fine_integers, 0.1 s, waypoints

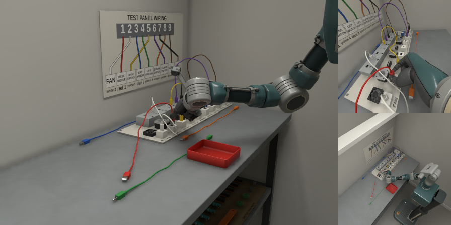R 581 -86 66, 71 -2 -71, -1 -100 2, 4, tips 16 34 124, 16 59 126, 6 45 62, -10 43 56, -22 42 51. Base. Camera 13 854 399, 51 -81 -28, -85 -53 1
58111,-8599,6631,28852,-14,11971,359,1558,3362,12391,1558,5942,12562,644,4500,6229,-1018,4276,5603,-2191,4191,5065,0,0,0

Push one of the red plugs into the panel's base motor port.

58033,-8658,5977,29019,-80,11894,44,1658,4662,11991,1761,4646,12134,636,4446,6288,-1032,4301,5600,-2150,4192,5052,-35,23,-2
